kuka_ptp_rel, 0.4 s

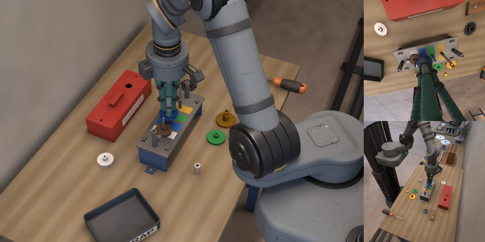R joints -43 77 31 109 -12 46 -75, 470 -92 135, 0 0 -100, 49 -87 0, 11. Torso joints 803. Base. Camera 70 694 1059, 28 -61 -74, -91 -42 0

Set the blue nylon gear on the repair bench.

PTP_REL {A1 -0.33, A2 3.17, A3 -6.42, A4 5.14, A5 -0.41, A6 1.51, A7 -3.29}
GRIP(7.0)
